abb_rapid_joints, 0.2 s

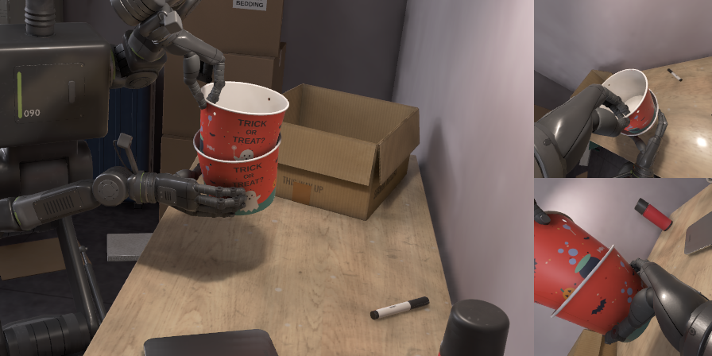R joints 46 -2 -49 87 -158 19 -74, 535 224 1008, 0 99 14, 100 0 -5, 96, tips 13 -23 117, 21 124 112, 4 122 115, -12 119 114, -28 115 95. L joints 139 2 -128 56 -74 115 -60, 552 162 1171, 5 11 -99, -1 -99 -11, 0, tips 15 -41 123, 23 -51 125, 6 -50 125, -10 -43 56, -22 -41 51. Torso joints 232. Camera 1668 -411 1556, -78 50 -39, 51 86 9
T_ROB_R: MoveAbsJ [45.8,-1.9,-49.2,87.3,-158.5,19.1,-74.3], vmax, fine, tool0;
T_ROB_R: g_MoveTo 96.0;
T_ROB_R: Set_thumb [13.1,-22.5,116.5];
T_ROB_R: Set_index [21.1,123.5,111.7];
T_ROB_R: Set_middle [4.2,122.1,114.9];
T_ROB_R: Set_ring [-12.0,119.1,114.1];
T_ROB_R: Set_little [-28.2,114.6,94.6];
T_ROB_L: MoveAbsJ [139.4,1.9,-127.7,55.7,-74.2,115.4,-60.0], vmax, fine, tool0;
T_ROB_L: g_MoveTo 0.0;
T_ROB_L: Set_thumb [14.8,-41.2,123.2];
T_ROB_L: Set_index [23.5,-50.8,124.6];
T_ROB_L: Set_middle [5.8,-50.5,124.8];
T_ROB_L: Set_ring [-10.3,-43.0,56.1];
T_ROB_L: Set_little [-21.9,-41.4,51.1];
Set_torso [231.7];

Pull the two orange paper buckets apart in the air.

T_ROB_R: MoveAbsJ [45.9,-1.9,-49.1,87.3,-158.5,19.2,-74.3], vmax, fine, tool0;
T_ROB_R: Set_thumb [14.1,-21.1,117.5];
T_ROB_R: Set_index [21.6,121.7,112.3];
T_ROB_R: Set_middle [4.6,121.3,114.6];
T_ROB_R: Set_ring [-12.4,118.6,114.3];
T_ROB_R: Set_little [-28.4,116.1,94.0];
T_ROB_L: MoveAbsJ [139.9,-3.2,-133.6,55.4,-75.1,116.0,-60.9], vmax, fine, tool0;
T_ROB_L: Set_thumb [16.9,-70.2,108.2];
T_ROB_L: Set_index [19.4,-36.7,117.6];
T_ROB_L: Set_middle [4.7,-34.7,115.1];
T_ROB_L: Set_ring [-10.6,-42.5,55.6];
T_ROB_L: Set_little [-21.5,-41.3,51.0];
